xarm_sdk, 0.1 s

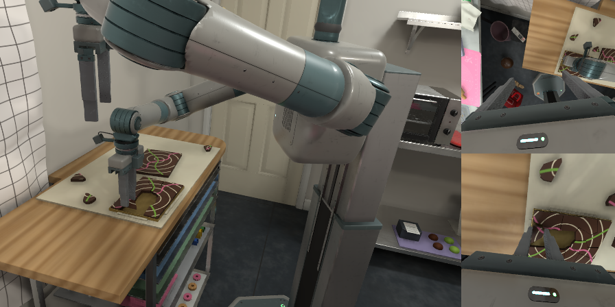R 559 -94 52, 0 0 -100, -37 -93 0, 31. L 586 105 413, 0 0 -100, 0 -100 0, 128. Base. Camera 421 842 634, -17 -90 -40, -99 14 10
right.set_servo_cartesian([559.4, -93.6, 51.8, 180.0, 0.2, -21.6])
right.set_gripper_position(203)
left.set_servo_cartesian([585.6, 105.4, 412.6, -180.0, 0.1, 0.1])
left.set_gripper_position(850)
base.move(0.0, 0.0, 0.0)

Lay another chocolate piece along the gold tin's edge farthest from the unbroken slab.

right.set_servo_cartesian([559.3, -93.9, 50.9, 180.0, 0.2, -21.6])
right.set_gripper_position(171)
left.set_servo_cartesian([585.6, 105.4, 412.5, -180.0, 0.1, 0.1])
